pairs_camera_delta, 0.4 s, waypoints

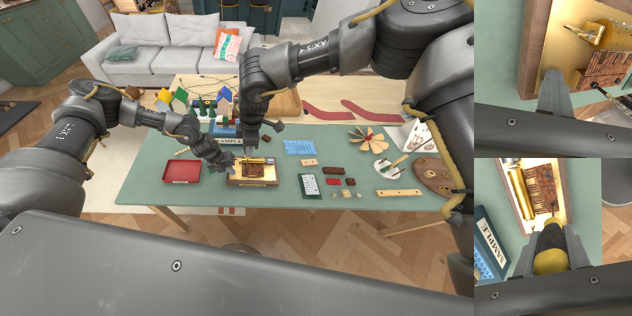R 41 -29 575, 0 58 81, 0 81 -58, 29. L -21 63 714, 48 52 70, 88 -26 -41, 0. Base. Head 10 54. Camera 670, 0 -58 -81

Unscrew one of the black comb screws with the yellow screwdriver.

R: position x=+0 y=-1 z=+2 rotation rx=+0.0 ry=+34.2 rz=+47.8 grip=-29 | L: position x=+0 y=+3 z=+5 rotation rx=-0.1 ry=-0.3 rz=+0.2 grip=+1 | head pan=-0.2 tilt=+0.0
